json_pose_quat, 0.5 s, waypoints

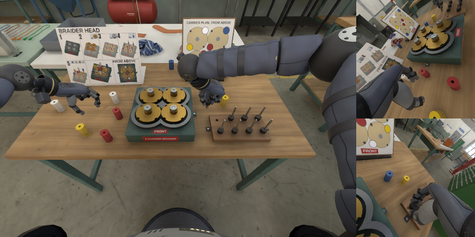R 558 -124 136, 1 0 -100, 39 -92 0, 18, tips 15 30 124, 24 62 126, 6 63 125, -10 43 56, -22 42 51. L 532 365 126, 0 -1 -100, -73 69 0, 47, tips 15 -16 125, 24 -78 125, 7 -78 125, -10 -40 66, -21 -39 59. Base. Head 0 52. Camera 125 0 570, 62 0 -78, 0 -100 0
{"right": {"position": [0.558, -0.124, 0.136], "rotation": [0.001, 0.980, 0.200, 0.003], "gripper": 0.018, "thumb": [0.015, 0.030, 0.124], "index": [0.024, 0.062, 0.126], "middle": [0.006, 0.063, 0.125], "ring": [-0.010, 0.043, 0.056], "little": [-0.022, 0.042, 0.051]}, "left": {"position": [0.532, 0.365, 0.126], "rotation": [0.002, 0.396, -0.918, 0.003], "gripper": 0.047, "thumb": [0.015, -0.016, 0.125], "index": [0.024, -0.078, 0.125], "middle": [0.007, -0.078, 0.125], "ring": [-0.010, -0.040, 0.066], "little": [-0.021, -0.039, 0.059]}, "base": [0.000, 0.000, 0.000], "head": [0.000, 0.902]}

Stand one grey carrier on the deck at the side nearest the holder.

{"right": {"position": [0.582, -0.029, 0.138], "rotation": [0.001, 0.993, 0.116, 0.003], "gripper": 0.003, "thumb": [0.018, 0.052, 0.116], "index": [0.022, 0.048, 0.121], "middle": [0.006, 0.053, 0.121], "ring": [-0.011, 0.043, 0.055]}, "left": {"position": [0.524, 0.382, 0.107], "rotation": [0.000, 0.438, -0.899, 0.000], "thumb": [0.016, -0.015, 0.125]}}
